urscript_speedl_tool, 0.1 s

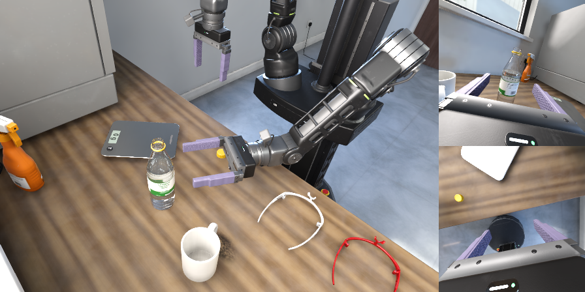R 5 490 905, 0 100 0, -70 0 71, 110. L -27 533 512, -96 0 -28, -28 0 96, 110. Camera 1557, 5 67 74, 100 -7 0

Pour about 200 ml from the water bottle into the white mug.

speedl(in_tool([0.000, 0.000, 0.000, 0.00, 0.00, 0.00]), a=5) # right
rq_move(0) # right
speedl(in_tool([-0.038, 0.001, 0.113, 0.09, -0.01, 0.00]), a=5) # left
rq_move(14) # left
